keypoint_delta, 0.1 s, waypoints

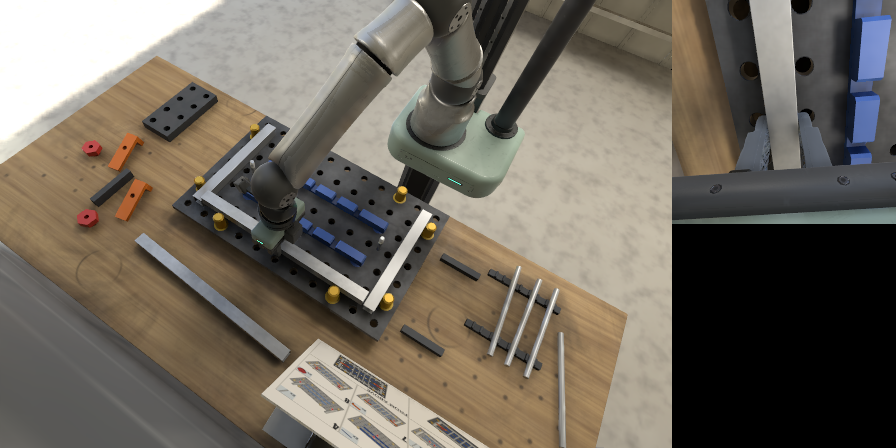R -66 741 361, -1 100 1, 54 0 84, 25. Base. Camera 807, 6 87 49, 100 -7 0

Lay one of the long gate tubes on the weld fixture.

R500508499512500519486501478 B500501500
